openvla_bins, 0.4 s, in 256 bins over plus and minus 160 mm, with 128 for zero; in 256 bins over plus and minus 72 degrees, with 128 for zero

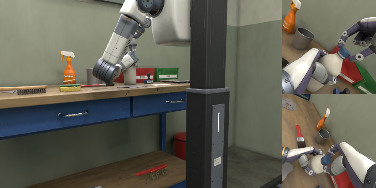R -75 -277 1528, 1 99 11, -96 -2 29, 37, tips 15 22 125, 23 75 125, 7 72 125, -10 43 57, -22 42 51. L -73 -189 1536, 40 15 90, 91 3 -41, 74, tips 15 -3 125, 21 -92 126, 4 -93 125, -12 -93 122, -28 -91 108. Base. Camera 1009, -1 -99 -11

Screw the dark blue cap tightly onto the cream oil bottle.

127 128 127 128 128 128 114 128 128 128 128 126 128 128 128 128 128 127 132 128 127 133 128 128 128 128 128 128 158 128 128 128 128 128 128 128 128 128 128 128 128 128 128 128 128 128 128
